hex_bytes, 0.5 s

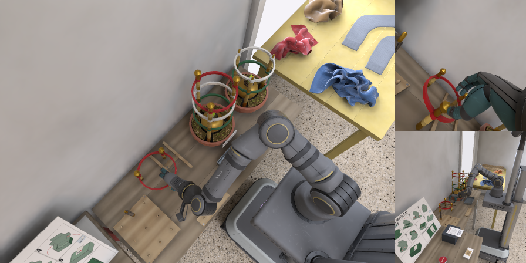R -121 976 216, -25 93 26, -67 -36 65, 36, tips 13 15 104, 20 64 106, 5 64 105. Base. Camera 1106, -1 92 39, 100 2 0

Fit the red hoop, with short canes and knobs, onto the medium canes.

80870AA8980A82180D95B7FE82B8008007D98008017DE7F8800800800
